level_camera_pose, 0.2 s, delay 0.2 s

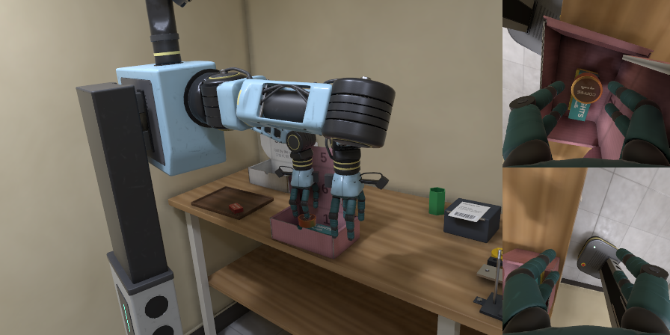R 190 444 865, 0 100 0, -47 0 -88, 84, tips 19 -50 131, 19 50 131, -19 50 131, -19 -50 131. L 118 515 1132, 1 100 0, 47 0 88, 59, tips 19 38 131, 19 -38 131, -19 -38 131, -19 37 131. Base. Camera 1410, -3 31 95, 100 10 0
R548611466500600500453500412084t500500500i500500500m500500500r500500500 L530629533501600500547500588059t500500500i500500500m500500500r500500500 B500500500

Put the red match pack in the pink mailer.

L510625528500600500541500591060t500501500i500499500m500499500
